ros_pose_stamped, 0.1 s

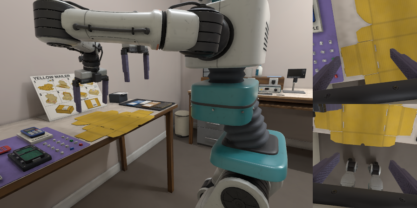R 439 32 243, 0 0 -100, 0 -100 0, 128. L 573 204 133, 25 -5 -97, 3 -100 6, 128. Base. Camera -99 615 300, 58 -78 -23, -81 -59 -4
right_pose: {position: {x: 0.4387, y: 0.0321, z: 0.2428}, orientation: {x: -1.000, y: 0.000, z: 0.000, w: 0.000}}
right_gripper: {position: 0.1280}
left_pose: {position: {x: 0.5732, y: 0.2039, z: 0.1325}, orientation: {x: 0.992, y: 0.021, z: 0.123, w: 0.028}}
left_gripper: {position: 0.1280}
base: {forward: 0.0000, left: 0.0000, turn_left: 0.000}

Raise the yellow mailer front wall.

right_pose: {position: {x: 0.4388, y: 0.0320, z: 0.2428}, orientation: {x: -1.000, y: 0.000, z: 0.000, w: 0.000}}
left_pose: {position: {x: 0.5786, y: 0.2123, z: 0.1368}, orientation: {x: 0.991, y: 0.014, z: 0.130, w: 0.001}}
